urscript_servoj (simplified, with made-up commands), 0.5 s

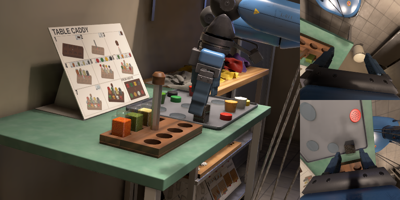R joints 3 -13 110 0 -97 -78, 353 -229 110, 0 0 -100, -97 25 0, 56. L joints 6 -33 134 0 -91 0, 267 238 174, 17 2 -98, -12 99 0, 94. Torso joints 830. Base. Camera 46 1284 422, 30 -93 -23, -94 -32 8
right: servoj([0.0495, -0.2312, 1.9215, 0.0026, -1.6884, -1.3676])
right: rq_move(102)
left: servoj([0.1129, -0.5846, 2.3439, -0.0055, -1.5850, 0.0087])
left: rq_move(0)
set_torso([0.830])
set_base([0.000, 0.000, 0.0000])

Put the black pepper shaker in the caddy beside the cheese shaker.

right: servoj([0.0429, -0.2194, 1.7658, -0.0049, -1.5458, -1.3684])
set_base([0.000, 0.000, 0.0001])
